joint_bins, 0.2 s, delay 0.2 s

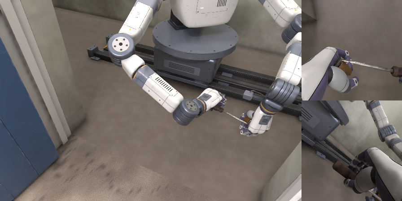R joints 52 43 -80 77 145 -75 -118, 433 -104 144, -17 59 -79, -47 66 59, 20, tips 15 27 125, 20 62 125, 4 61 125, -13 58 122, -28 59 109. L joints 70 5 -92 53 -93 76 -149, 532 -17 110, -69 9 -71, -67 30 68, 9, tips 15 -30 123, 22 -52 99, 3 -58 116, -12 -51 94, -20 -31 78. Torso joints 22. Base. Camera 977 -542 746, -71 22 -67, 29 96 1

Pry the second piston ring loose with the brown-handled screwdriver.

128 127 128 127 128 127 128 13 128 128 128 129 129 129 128 128 128 128 128 128 128 128 128 128 128 128 128 128 128 128 0 128 128 128 128 128 128 128 128 128 128 128 128 128 128 128 128 128 128 128
